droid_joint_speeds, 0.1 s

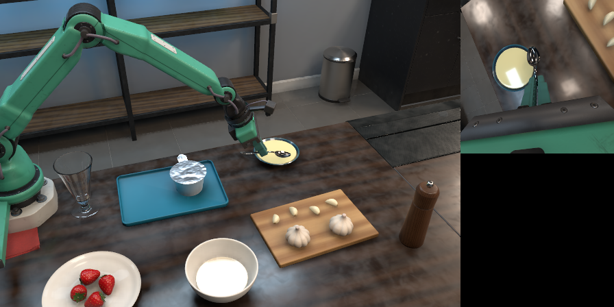R joints 5 40 88 23 -170, 627 -57 79, 47 -4 -88, -24 -97 -8, 5. Camera 248 -956 803, 24 76 -60, 95 -31 -1

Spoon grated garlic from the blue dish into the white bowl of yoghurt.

[-0.21, 0.05, -0.33, 0.74, 0.05, 1.00]
